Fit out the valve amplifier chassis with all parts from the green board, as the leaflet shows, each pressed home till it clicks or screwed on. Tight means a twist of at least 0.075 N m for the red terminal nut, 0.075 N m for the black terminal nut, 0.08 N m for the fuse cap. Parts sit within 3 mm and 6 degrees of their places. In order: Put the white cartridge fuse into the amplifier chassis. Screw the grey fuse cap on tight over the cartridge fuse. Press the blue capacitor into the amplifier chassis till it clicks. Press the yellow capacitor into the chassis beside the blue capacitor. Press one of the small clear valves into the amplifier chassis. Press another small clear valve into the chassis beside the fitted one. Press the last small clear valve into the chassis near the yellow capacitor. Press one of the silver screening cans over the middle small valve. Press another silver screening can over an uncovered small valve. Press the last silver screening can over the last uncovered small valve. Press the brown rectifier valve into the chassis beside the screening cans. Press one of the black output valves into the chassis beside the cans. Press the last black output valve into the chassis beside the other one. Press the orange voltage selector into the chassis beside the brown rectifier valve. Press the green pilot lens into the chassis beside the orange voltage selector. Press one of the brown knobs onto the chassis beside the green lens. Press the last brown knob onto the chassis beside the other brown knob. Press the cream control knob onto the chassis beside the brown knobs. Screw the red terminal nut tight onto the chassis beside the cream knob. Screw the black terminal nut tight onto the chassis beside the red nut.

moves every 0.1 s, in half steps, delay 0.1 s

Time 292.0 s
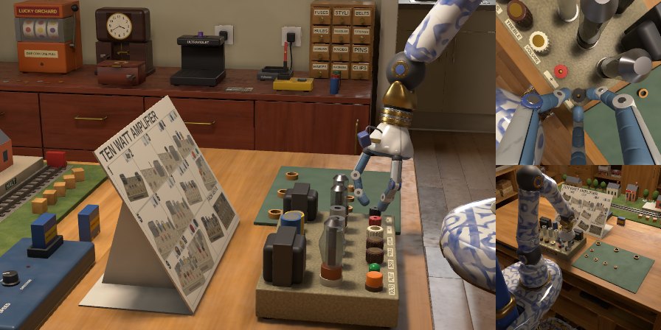C517 R561626598481597482451507587027t500479647i519511647m482511646e625503605

R500498500521396520500
R500498500521394520500
R500500502521396520500
R500500500521396520500
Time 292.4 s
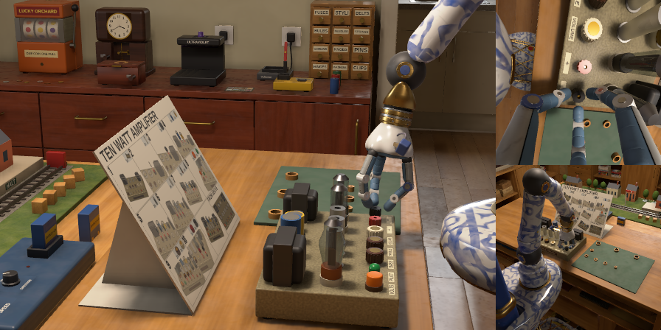C517 R561626599481597482404486526027t500479647i519511647m481511646e628506615

R500500498521396520500e508514545
R500500500521394520500
R500500500521394520500
R500500500521396520500
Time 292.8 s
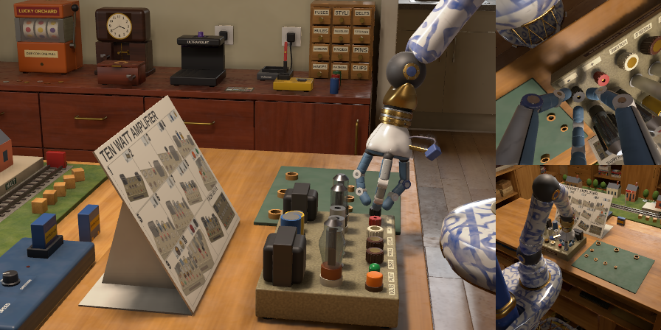C517 R561626599481596482419474447027t500479647i519511647m481511646e630510626

R500500500521396520500
R500500500521396520500
R500500500521396520500
R500500498521396520500
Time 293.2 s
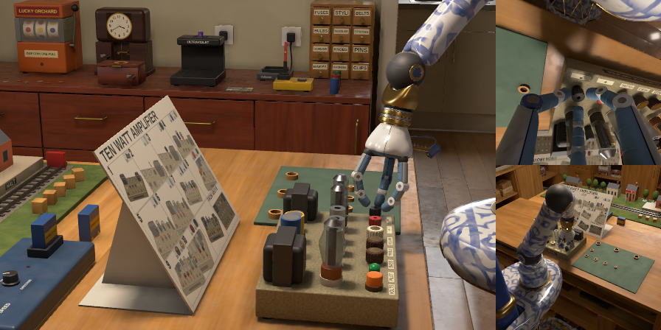C517 R561626599481596482486479403027t500479647i519511647m481511646e632518640

R500500500521396520500
R500502500521396520500t500498500i502501500m498501501
R500504500521394520500
R500504498521400520500m498501500
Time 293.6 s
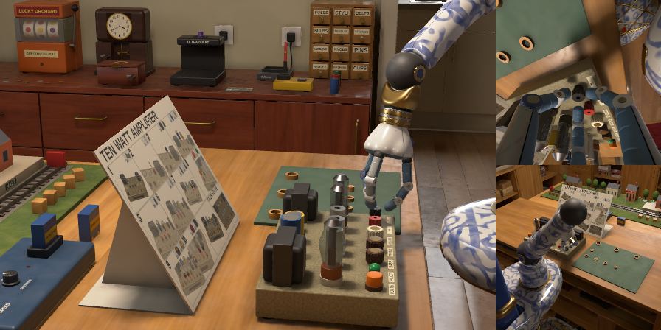C517 R561626599481596482562497422029t500478647i520512647m481511647e632530653

R500508498516426515500
R499512496510452510500t500504500i497498500m504498500
R497512497508466506500t500506500i495497500
R498510499505476505500t500506500m505497500
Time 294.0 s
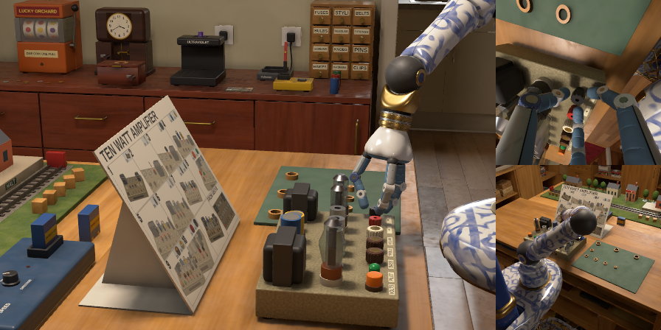C517 R560628598481597482592511463028t500479647i520511647m481511647e629535657

R498506500503486503500t500506500i495497500m505497500
R500502498t500506500i495497500m505497500
Rt500501500i495497500m505497500
Rt500504498i495497497m505497497
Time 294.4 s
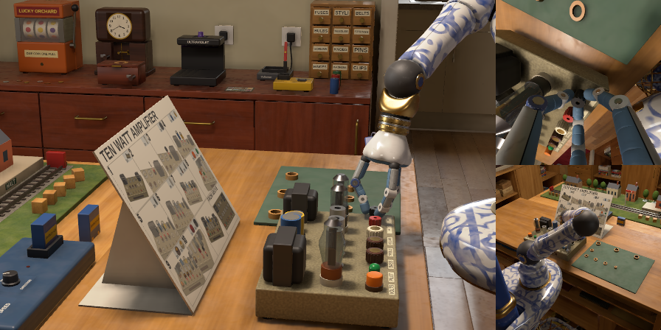C517 R560629598481596482595514472017t500484648i516509648m486508648e628536658

R500502500498508499500t500508495i489494493m509495494
R500502500492544492500t500513493i484491490m514492491
R500500500484584483500i485492492
R502498500479602480500i485492492m514492492
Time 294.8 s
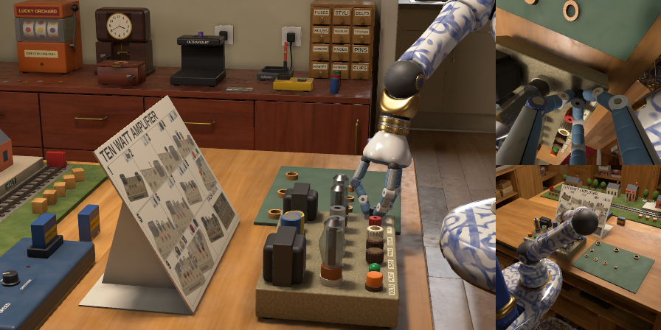C517 R560630598481597483586508450015t500485646i514508646m487507646e628531654

R502498500479606480500t500513494i483491491m516492491
R502498500479606480500
R502498500477606481500i483491490m516491490
R501498498477606479500
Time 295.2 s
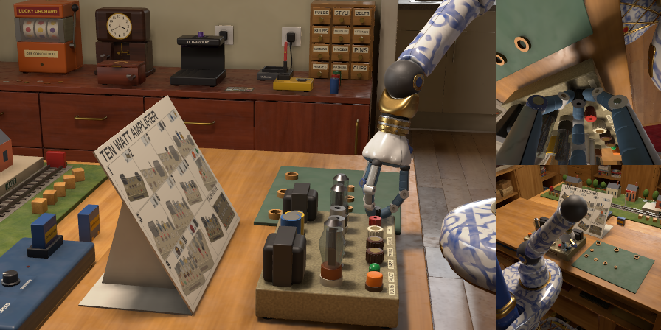C517 R560630598481597483525488404015t500486646i515507647m487508647e628520642

R501498498477606479500
R501500498479606480500
R501500498479606480500
R501500496477606481500
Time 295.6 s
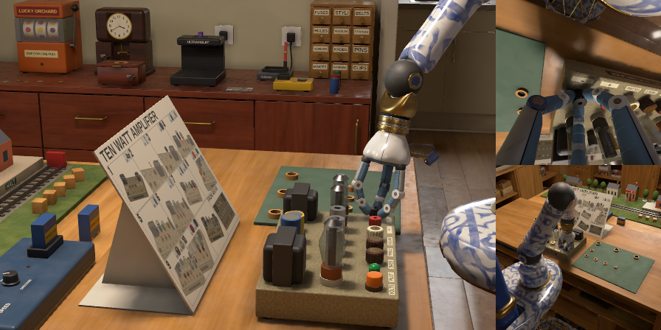C517 R560630598481597483446475419014t500486646i515508647m487508646e626512629

R501500496477604481500t500511495i482492489m515490491
R499500496477606481500
R499500496477606481500
R499500496477606481500
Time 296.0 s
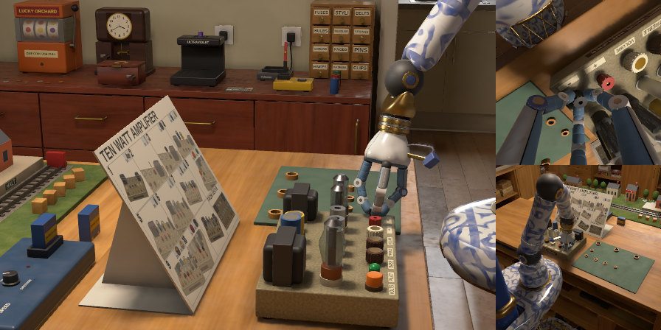C517 R560630598481597483405477476014t500486646i515508647m488507646e625508621

R497500497477604481500
R497500497477606481500
R497500497477606481500i481491488m513492492
R497500497477606481500
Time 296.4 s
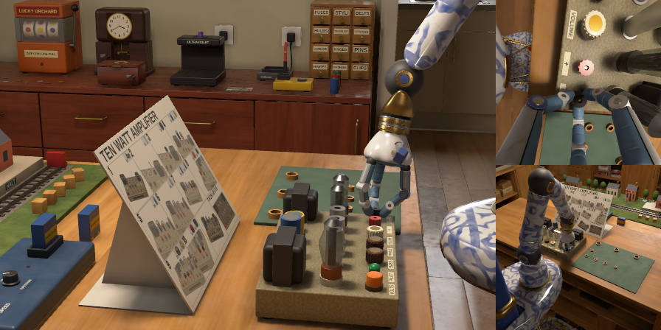C517 R561630598481597483422496563014t500485646i515508647m488507645e622505610

R497500497479606480500
R498500499479604482500
R498500499478604483500i482492489m513493494
R498500499477606481500
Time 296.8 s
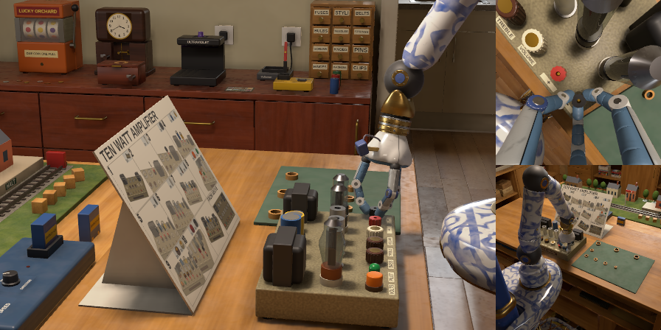C517 R561630598481597483492516598014t500485647i514507646m488506644e621504604

R498500499479606480500t500510495i486494493m510495496
R498500499479604480500t500504498i495498498m504499498e498500499
R498500499479598482500t500499500i501500501m501500500
R498500500487562489500t500499500i502501501m500501500e501500506
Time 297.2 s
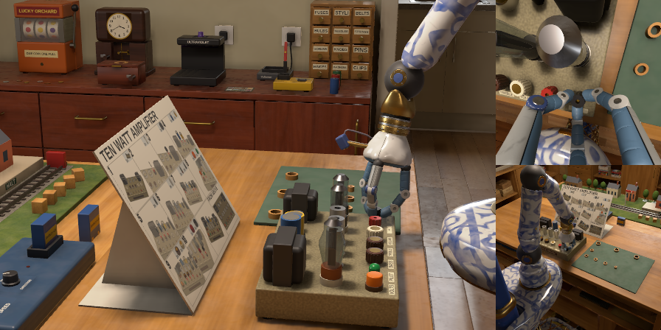C517 R560630598481597482566526571016t500484647i514507646m486506645e620504603

R500498500t500499499i502501500m500501499
R500494502500500500500t500498500i502502500m499500499
R502490501500490502500t500496500i503502500m497501499
R502488501503478505500
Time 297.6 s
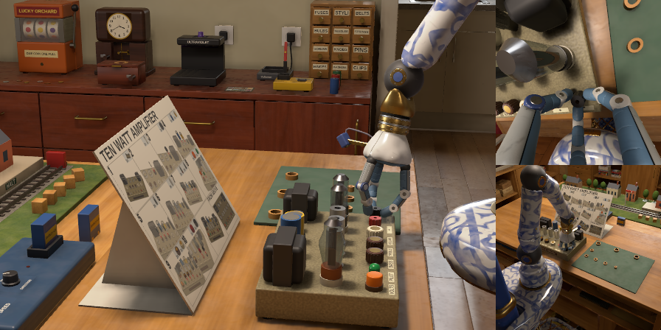C517 R560629598481597482578526558021t500481647i517509646m484508645e621503602

R502488501508464508500
R502490501513436511500i501501500m499501501
R500494502518408516500t500500499m499502501
R500496502519396520500i500501500m499502501
